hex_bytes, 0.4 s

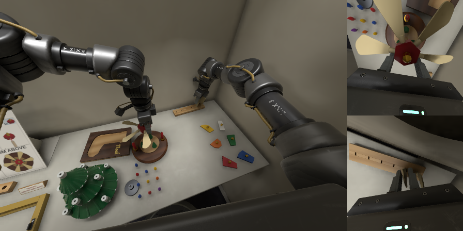R 169 540 633, -13 99 11, 62 0 78, 18. L -116 423 323, 0 100 0, -24 0 97, 51. Base. Camera 606, 0 74 68, 100 0 0

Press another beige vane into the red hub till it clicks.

7FD7F6808800800800FFF8008008008008008009F0800800800
